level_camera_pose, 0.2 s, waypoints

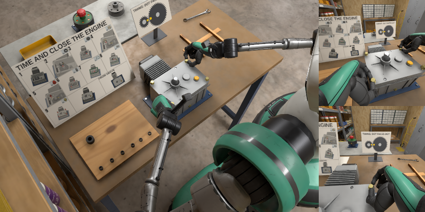R 121 925 756, -54 82 -18, -31 1 95, 2, tips 18 34 105, 19 59 107, 7 44 73, -9 40 65, -21 39 58. L 54 926 540, 42 82 38, 68 -1 -74, 2, tips 18 -34 106, 18 -59 107, 6 -44 73, -10 -40 65, -21 -39 59. Base. Camera 1926, 0 87 50, 100 0 0
R530731439446582482469501595002t500500500i500500500m500500500r500500500l500500500 L513731385542582538568499426002t500500500i500500500m500500500r500500500l500500500 B500500500

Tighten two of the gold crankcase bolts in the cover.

R530731439445582487478501598000t501504499i501494498m500500499r499500498l500500499 L514732385546582534560499420000t500498499i500504499m500500498r500499498l501500499
